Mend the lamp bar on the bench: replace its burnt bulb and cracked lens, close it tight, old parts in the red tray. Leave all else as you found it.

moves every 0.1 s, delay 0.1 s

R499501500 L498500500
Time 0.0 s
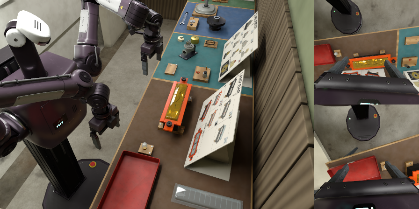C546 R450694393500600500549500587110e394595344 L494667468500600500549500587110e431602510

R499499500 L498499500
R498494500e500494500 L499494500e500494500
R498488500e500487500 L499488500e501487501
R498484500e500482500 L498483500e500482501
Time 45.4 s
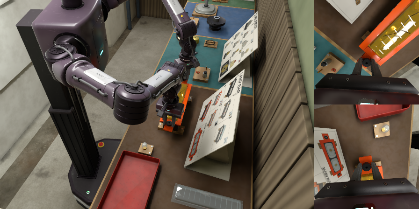C546 R512713423500600500408500538024e480617363 L536713500500600500408500462024e500604552

hold
R498500501500498500495 L499500500500499500494
R498500501500480500500e502493503 L499500500500480500500
R498500501500456500500 L499500500500456500500
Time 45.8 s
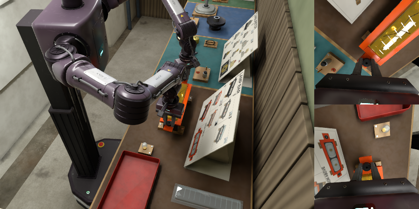C546 R512713423500600500406500534024e480617363 L536713500500600500410500457024e500604553

R498500501500444500500 L499500500500445500500
R498500501500442500500 L499500500500442500500
R498500501500441500500e503488506 L498500500500442500500
R498500501500441500500 L498500500500442500500
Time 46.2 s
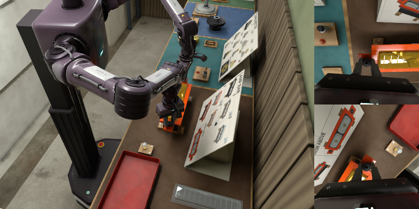C546 R512713423500600500412500453024e481613364 L536712501500600500472500404024e499610556

R498500501500442500500 L498500499500442500500e500510502
R498500501500441500500 L498500499500442500500
R498500501500441500500 L498500499500442500500
R498500500500441500500e502487507 L498500499500442500500e501506499
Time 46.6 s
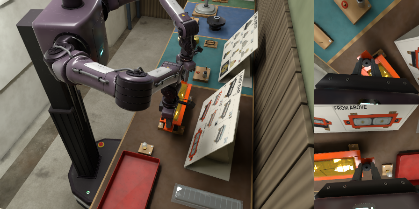C546 R512713423500600500482500402024e482608366 L536712501500600500557499418024e499615558

R498500500500441500500 L498500499500442500500e501499497
R498500500500442500500 L499500498500442500500
R498500500500442500500e502496504 L499500498500443501500e501500497
R498500500499442500500 L499500498500442501500
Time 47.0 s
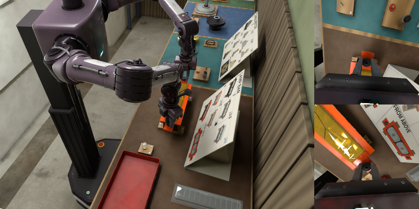C546 R512713423500600500566500425023e482603368 L536712501501600500600499494024e498617559

R498500500500442500500e501498502 L499500498500442500500e502498497
R498500500500442500500e500501500 L499500498500442500500e501497497
R498499500500442500500 L500499498500442500500e501500499
R498499500500442500500e500500500 L500499498499442500500e500500499
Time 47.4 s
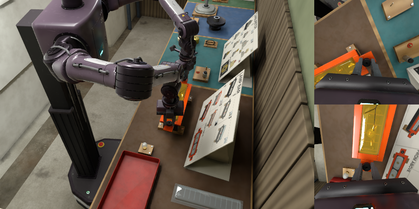C546 R512713423500600500600500504023e482602369 L535712501500600501567500574024e499616558

R499499500500442500500 L500499499499442500500
R499500499500443500500 L500499499500444500500
R499500500500462500500 L500500499500462499500e500504501
R499500500500486500500 L500500499500485499500
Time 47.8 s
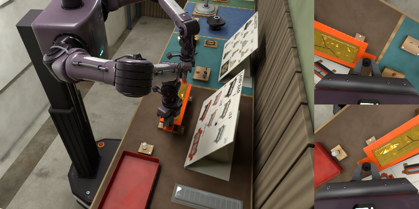C546 R512712423500600500563500578023e482600370 L535712501500600500490500599024e498619559

hold
hold
hold
R499492500 L499492500
R497484500 L497484500e498488503
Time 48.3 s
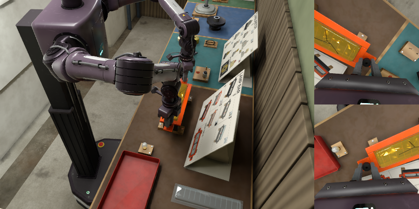C546 R512712423500600500558500581023e483599370 L536712501500600500483500599024e499618558

R489483503 L489483503e496483505
R479487506 L479487506e492487512
R468493509 L468493510
R460499511 L460499513
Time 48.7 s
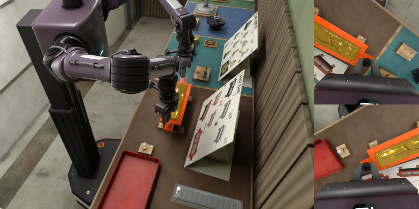C546 R507705425500600501559500581023e480595368 L531705502501600500484500599024e496613562

R457504513 L457504513
R457509513 L457509512
R462519511 L462519511
R469529509 L469529509
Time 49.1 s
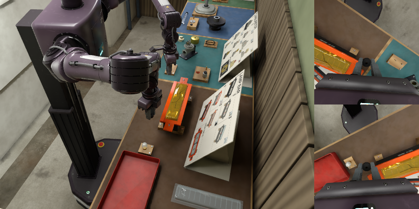C546 R489706430500600500559500581023e481597369 L513706508501600500484500599024e489615573

R481539505e517524517 L481539505
R492545502500499500500e515528515 L492544502e501524497
R497545500 L497544500e502526496
R498540499 L498540500
